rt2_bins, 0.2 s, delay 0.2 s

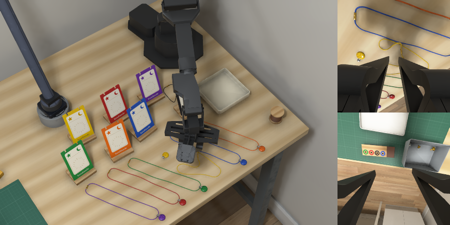R 396 -471 200, -2 -2 -100, -6 100 -1, 66. L 416 192 47, 0 1 -100, 84 55 0, 17. Camera 1006 -452 1454, -42 40 -81, 70 71 -2

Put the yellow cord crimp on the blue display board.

0 128 128 128 128 128 128 0 130 131 126 128 128 133 191
